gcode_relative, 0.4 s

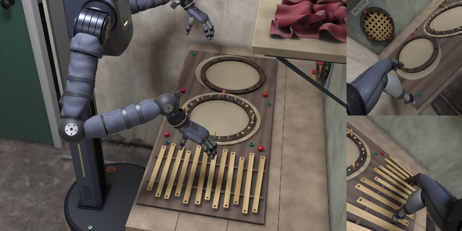R 431 -317 139, 0 0 -100, 100 -5 0, 96, tips 15 -12 123, 21 106 124, 4 106 125, -13 107 122, -28 104 102. L 347 475 143, 2 -6 -100, -95 32 -4, 96, tips 15 12 123, 21 -106 124, 4 -106 125, -13 -107 122, -28 -104 102. Base. Camera 541 -1525 1285, -12 76 -63, 99 15 -1

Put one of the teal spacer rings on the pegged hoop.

T2 G91 G1 X-20.7 Y21.3 Z-3.9 A2.7 B0.8 C0.1 S96.0
